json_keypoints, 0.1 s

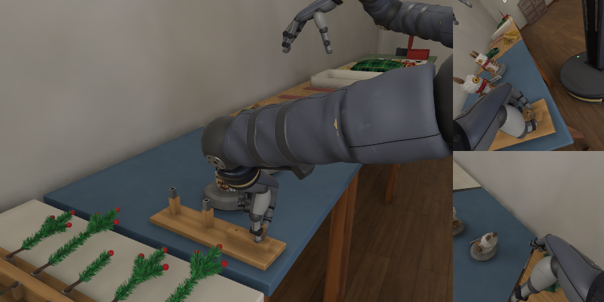R 479 -172 320, 0 0 -100, 100 0 0, 96, tips 15 -12 123, 21 106 124, 4 106 125, -13 107 122, -28 104 102. L 427 324 52, 0 0 -100, 1 100 0, 12, tips 15 -28 124, 15 -66 125, 6 -44 75, -10 -40 66, -22 -39 60. Base. Camera 245 855 410, 40 -85 -35, -91 -42 -1
{"right": {"points": [479.3, -171.7, 439.6, 421.3, -171.7, 319.6, 537.3, -171.7, 319.6], "thumb": [14.9, -12.0, 123.1], "index": [21.1, 105.6, 124.2], "middle": [3.9, 106.3, 125.3], "ring": [-12.6, 106.7, 121.6], "little": [-28.2, 104.4, 102.2]}, "left": {"points": [427.5, 323.5, 171.6, 427.6, 339.7, 51.6, 427.1, 307.4, 51.6], "thumb": [14.9, -27.5, 124.4], "index": [15.3, -66.0, 125.3], "middle": [6.1, -43.8, 74.6], "ring": [-9.5, -40.1, 66.4], "little": [-21.6, -39.1, 59.6]}, "base": [0.0, 0.0, 0.000]}

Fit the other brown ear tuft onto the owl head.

{"right": {"points": [479.5, -171.8, 439.5, 421.5, -171.7, 319.5, 537.5, -171.7, 319.5]}, "left": {"points": [427.5, 323.6, 171.9, 427.6, 335.9, 51.9, 427.3, 311.5, 51.9], "thumb": [14.9, -32.9, 124.4], "index": [15.3, -62.0, 125.3], "middle": [6.0, -43.7, 73.8], "ring": [-9.5, -40.1, 65.9], "little": [-21.2, -39.1, 59.1]}}
